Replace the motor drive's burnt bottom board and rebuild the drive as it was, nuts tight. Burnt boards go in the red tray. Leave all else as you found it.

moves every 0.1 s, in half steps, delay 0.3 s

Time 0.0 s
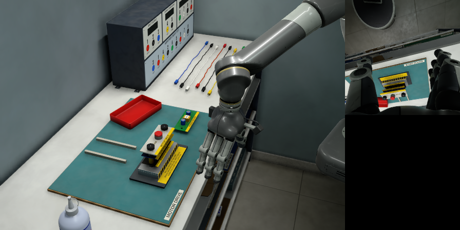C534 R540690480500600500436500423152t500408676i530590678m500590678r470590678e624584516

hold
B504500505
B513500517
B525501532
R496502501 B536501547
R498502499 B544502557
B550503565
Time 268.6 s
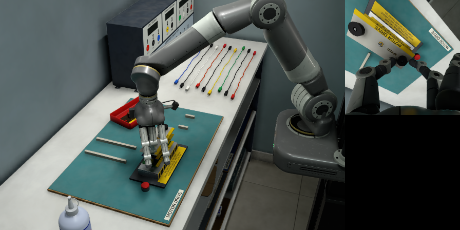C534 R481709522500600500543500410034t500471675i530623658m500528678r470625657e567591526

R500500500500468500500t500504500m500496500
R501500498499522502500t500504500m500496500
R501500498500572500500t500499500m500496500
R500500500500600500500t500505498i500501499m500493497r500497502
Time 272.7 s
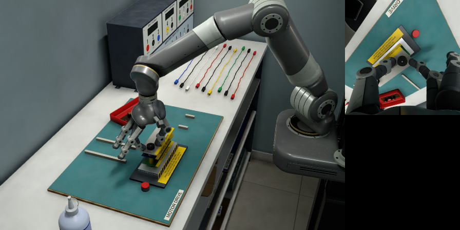C534 R481709522500600500418500442033t500471676i530619662m500527678r470618662e567592517

R499500502500396500500i500501499r500501499
R500500500500396500500i500501499
R500500500500396500500
R502502501500394500500t500503500m500497500e497498518
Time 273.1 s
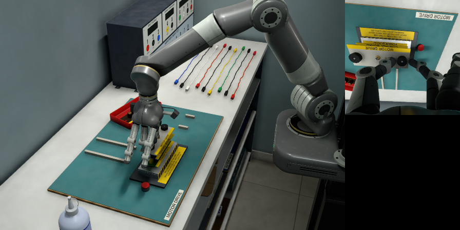C534 R481710522500600500486500401034t500470676i530624658m500527678r470624658e567591523

R502502501500394500500t500505500m500495500
R500502500500398500500m500495500
R499502502500430500500t500504500m500495500
R500500500500474500500t500501500m500498500
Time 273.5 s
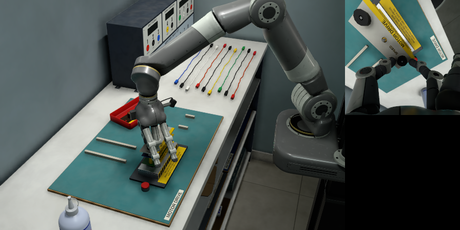C534 R481710522500600500554500416033t500471676i530624657m500527678r470624657e566591526

R501500498500528500500t500506498i500497503m500490497r500497503
R500500500500576500500t500511496i500493506m500482493r500493506
R500500500500600500500t500515494i500493506m500478490
R500500500500606500500t500514495i500492506m500479491r500492506
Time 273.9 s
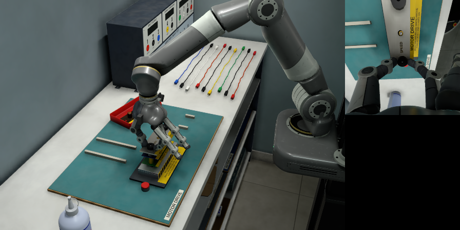C534 R481710522500600500588500452024t500475676i530624657m500522678r470624657e566591529

R500498500500606500500t500515495i500492506m500478491r500492506e502502469
R500498500500604500500i500492506r500492506
R500498500500604500500i500492505r500492505
R500498500500606500500i500492505r500492505
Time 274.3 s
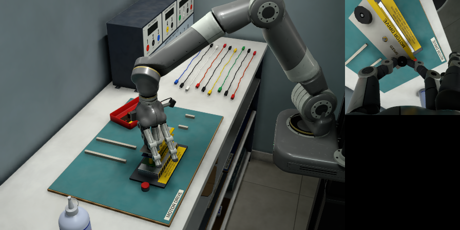C534 R481710522500600500540500408021t500476675i530617663m500520677r470617663e566591526

R500498500500606500500i500492505r500492505
R500498500500604500500i500492505r500492505
R500500500500604500500e501506467
R500498500500604500500
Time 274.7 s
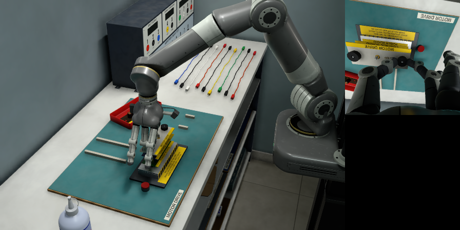C534 R481710522500600500451500413021t500476675i530606670m500520677r470606671e566592519

R500498500500604500500
R500500500500606500500
R500498500502608501500
R500498500502610501500e501510461
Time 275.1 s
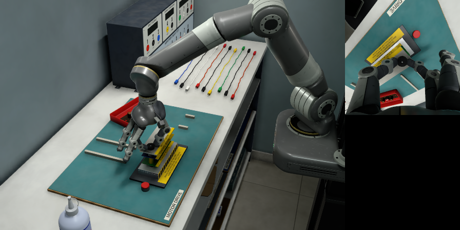C534 R481710522500600500406500466021t500476675i530600674m500520677r470600675e566593513

R500500500500610500500
R500500500500610500500
R500498500500610500500e500518456
R500498500499596502500
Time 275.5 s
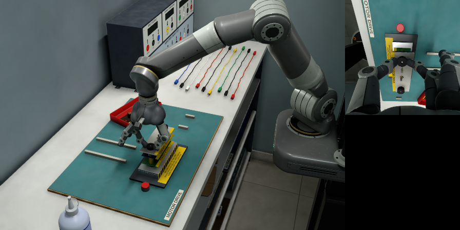C534 R481710522500600501412500547021t500476675i530600675m500520677r470600675e567595506

R500498500499552502500
R500498500500514500500
hold
hold
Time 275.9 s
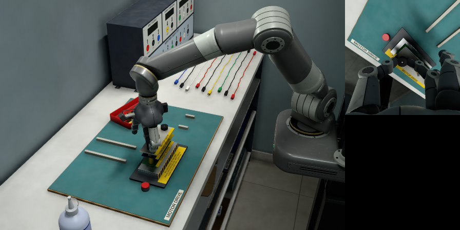C534 R481710522500600500473500596021t500476675i530600675m500520677r470600675e566598497

Rt500509497m500485495
R500498500500490500500t500502499m500496499
R498496499500450500500t500499500m500501500
R498494499500406500500t500498500m500502500
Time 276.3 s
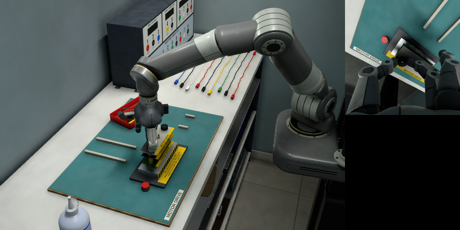C534 R481710522500600500480500598021t500477675i530600675m500520677r470600675e566599496

R500494500500390500500t500497500m500503500
R501498502500390500500t500496500
R499500502500390500500m500502500e499490533
R500500500501390498500i500506497m500502500r500506497
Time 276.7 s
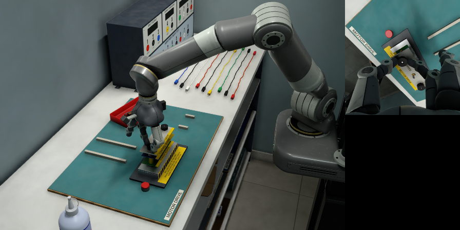C534 R480709522500600500428499570027t500474676i530600675m500524678r470600675e567595504

R501500498501392498500i500514491m500502500r500514491
R500498500500394500500i500514491m500502500r500514491
R500500500500396500500t500499500i500512492r500511492
R502500501500396500500i500512491r500512491
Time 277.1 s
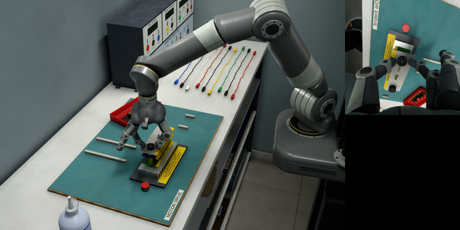C534 R481710522500600501400500502031t500471675i530603673m500526678r470603673e567594509

R500500500500396500500i500510492r500510492
R502500501500396500500i500507494r500508493e499498520
R502500501501396498500
R501500498501396498500i500502498
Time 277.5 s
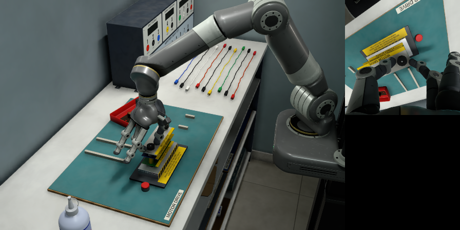C534 R481709522499600500430500429034t500470676i530619662m500527678r470619662e567592517

R500500500500394500500r500504496
R499500502500396500500
R502500501500396500500t500502500m500497500r500503497
R500502500498396499500t500504500m500494500r500503497
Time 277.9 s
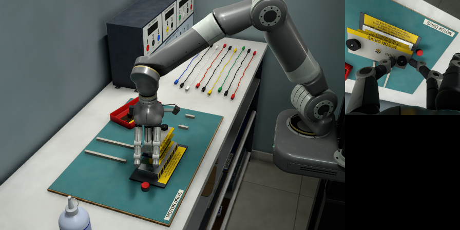C534 R481710522500600501504501400034t500470676i530624658m500527678r470621660e567591522

R500504500500396500500e497502518
R499502502500424500500t500504501m500494500
R500500500500468500500t500504501m500499500
R500500500500522500500t500505500
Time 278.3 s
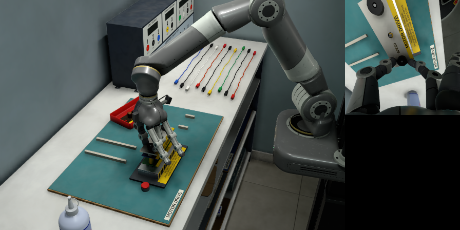C534 R481710522500600500582500442027t500473675i530622659m500523678r470621661e566591529

R500500500500572500500t500503498i500502498m500493497
R500500500500600500500t500508497i500498501m500483494r500500499
R502500501500606500500t500513495i500494505m500475490r500496503
R500500500500606500500t500514494i500492506m500476490r500493505e500500471
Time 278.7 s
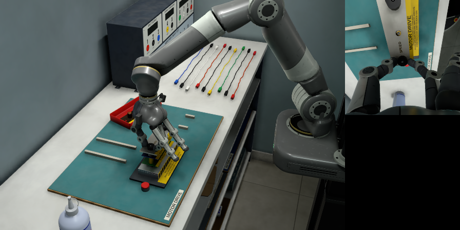C534 R481710522500600500575500434024t500476676i530622659m500523679r470621661e566591528

R500500500500606500500t500515494i500494505r500494504
R500498500500604500500i500496503m500477491r500497502
R500498500500604500500i500498501r500500499
R500498500500604500500i500498501r500502499
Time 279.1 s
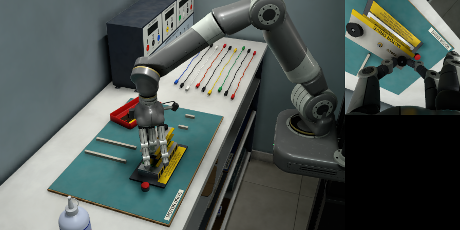C534 R481710522500600500502500400021t500476675i530611668m500520678r470609670e566591522

R500498500500606500500
R500498500500606500500i500496502e503506468
R500498500500604500500i500495503
R500498500500604500500i500494503r500501499
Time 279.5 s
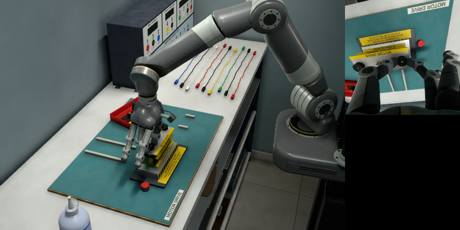C534 R480710522500600500429500430021t500476675i530608670m500520678r470606672e566592518

R500498500500606500500i500495503
R501498498500608500500
R501498498502608501500i500496502e501510459
R501498498500610500500
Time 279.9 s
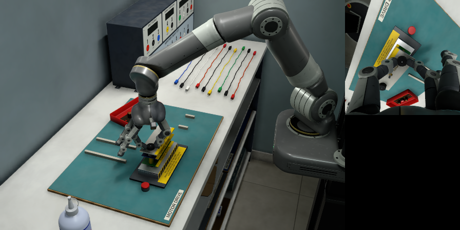C534 R480710522500600500400500494021t500476675i530603673m500520678r470606671e566593512

R501498498500610500500
R500498500500610500500i500498501
R500498500500598500500e497518458
R499498498500558500500
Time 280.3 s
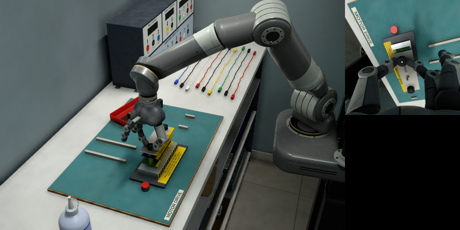C534 R481710522500600500437500578021t500476675i530598675m500520678r470603673e567596502

hold
hold
R500500500500500500500
hold
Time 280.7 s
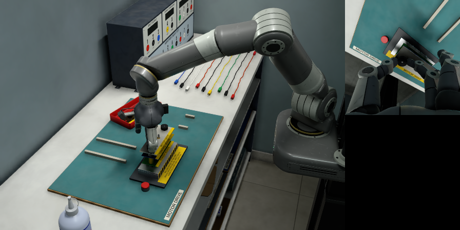C534 R481710522500600500480500598021t500476675i530597676m500520678r470603673e566599496

hold
hold
hold
R500500500500500500500
hold
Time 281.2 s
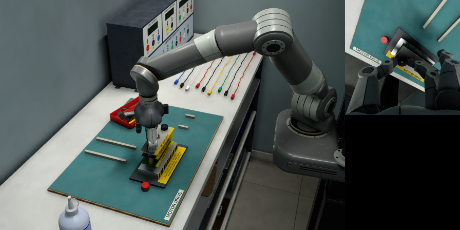C534 R481710522500600501481499598021t500476675i530597676m500520678r470603673e566599496

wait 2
R500498500500498500500t500510497m500484494r500503498
R498498499498488499500t500502499m500496499r500501500
R498496499498448499500t500499500m500501500
R498494499500406500500t500497500m500502500
R498494499500390500500t500497500m500503500r500500501
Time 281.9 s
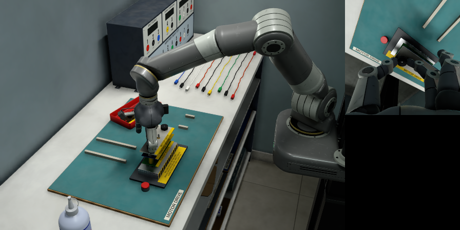C534 R481710522500600501480499598021t500476675i530597676m500520678r470603673e566599496

R500498500500390500500t500495500i500503498m500506500r500502499
R500500500500390500500t500495500i500515491m500505499r500511492e501488534
R500500500500390500500t500497500i500520487r500508494
R502500501500392500500t500499500m500501500r500514490
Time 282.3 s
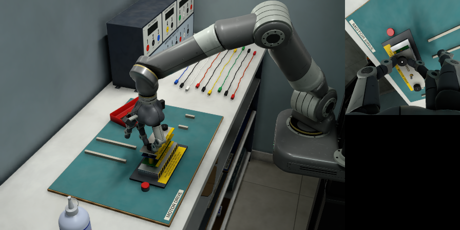C534 R480710522500600501428500570027t500473676i530597676m500523679r470604673e567596503

R501498502500394500500t500501500i500514490
R500500500501394498500i500509493r500510492
R501500498501396498500i500506495r500505496
R500500500500396500500i500502498r500505496e500496523
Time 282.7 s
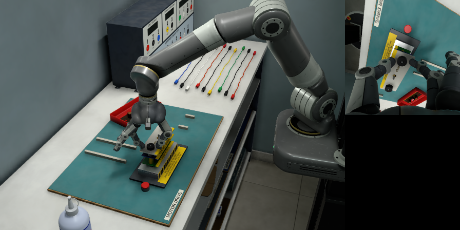C534 R480710522499600500400499492035t500469676i530614665m500528678r470609670e567593511

R502498501500396500500r500506495
R502500501500396500500i500503497
R500500500500396500500i500505496r500505496
R500500500501396498500r500505496
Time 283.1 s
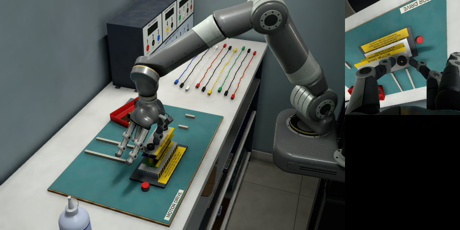C534 R481709522500600500446500416035t500470676i530621661m500528678r470618663e567591519

R500500500501396498500
R499502502500396500500t500502500i500503497m500497500r500502498e499500518
R501502502500394500500t500504500m500495500
R502502501500396500500t500504500m500495500
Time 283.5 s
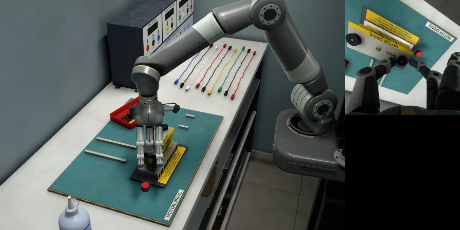C534 R481709522500600501524501403034t500470676i530623659m500528678r470623658e566591525

R500502500500424500500t500504500i500502498m500494500
R500502500498468499500t500504500m500495500
Rt500504500m500499499
R500500500500502500500t500503499m500493497r500502498
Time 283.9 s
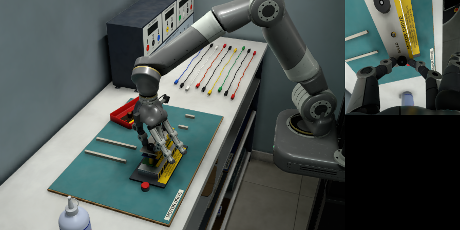C534 R481710522500600501582501442028t500473676i530622659m500524678r470622659e566591529

Rt500510496i500499500m500482493r500499501
Rt500517493i500496504m500472488r500495504
Rt500518493i500493506m500471487r500492506
R500498500500528500500i500493505r500491507
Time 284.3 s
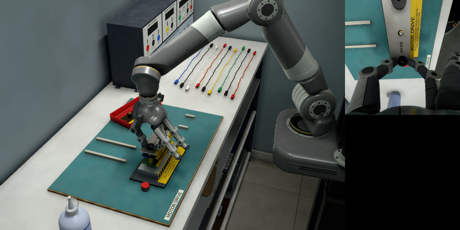C534 R481710522500600500589500455022t500476676i530621661m500521678r470621660e566591530

R500498500500572500500i500493505m500472488r500492506
R500498500500598500500i500494504r500492505
R500498500500604500500i500493504r500496503e502500471
R500498500500604500500i500494504r500496502
